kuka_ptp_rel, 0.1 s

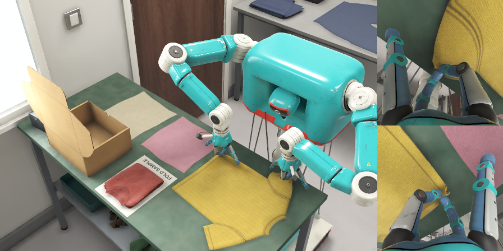R joints 96 43 -104 121 -91 60 93, 330 -126 37, -7 -1 -100, -100 -1 7, 0, tips 0 -6 123, 83 0 119, 0 7 122, -83 0 119. L joints 55 43 -64 134 -105 99 97, 257 147 37, -13 0 -99, 99 1 -13, 0, tips 0 7 120, 83 0 119, 0 -2 117, -76 0 122. Torso joints 412. Base. Camera 1312 677 1257, -54 -54 -64, -69 72 -3

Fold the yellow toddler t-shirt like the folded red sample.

L: PTP_REL {A1 -0.05, A2 0.06, A3 0.00, A4 0.06, A5 -0.03, A6 -0.01, A7 -0.01}
